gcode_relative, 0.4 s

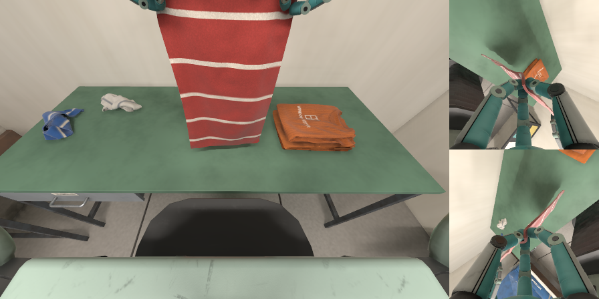R 471 -120 1317, 46 33 -82, -88 7 -47, 2, tips 0 -3 148, 10 8 147, -8 7 147. L 482 125 1318, 45 -33 -83, 86 -7 50, 0, tips 0 11 148, 5 -4 148, -5 -5 148. Base. Head 0 52. Camera 100 0 1363, 61 0 -79, 0 -100 0

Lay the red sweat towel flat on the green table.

T1 G91 G1 X-17.2 Y20.3 Z-6.7 A2.9 B6.1 C-10.8 S49.9
T2 G91 G1 X28.2 Y6.2 Z-6.6 A5.9 B0.6 C-8.5 S53.7
